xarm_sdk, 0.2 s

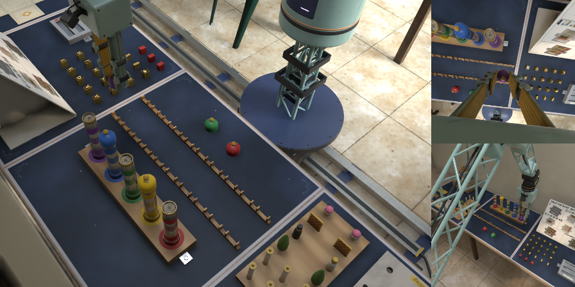R 872 24 193, -2 -1 -100, -1 -100 1, 36. Base. Camera 1202 711 896, -43 -43 -79, -75 66 5
arm.set_servo_cartesian([871.8, 23.8, 193.4, 179.7, 1.3, -0.3])
arm.set_gripper_position(172)
base.move(0.0, 0.0, 0.0)

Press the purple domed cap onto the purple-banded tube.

arm.set_servo_cartesian([917.9, 45.6, 207.4, 180.0, 0.1, -0.2])
arm.set_gripper_position(123)
base.move(0.1, 0.0, 0.0)
